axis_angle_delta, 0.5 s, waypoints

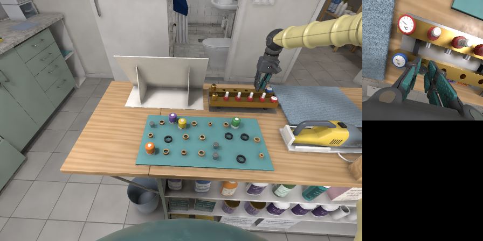R 888 -447 93, 0 0 -100, 8 100 0, 19. Base. Camera 131 -4 622, 70 -3 -72, -4 -100 0

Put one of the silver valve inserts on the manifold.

position: 0.0 0.1 -0.6; rotation: 0.16 0.22 0.96 0.6; gripper: 0.0
base: 0.1 0.0 0.0
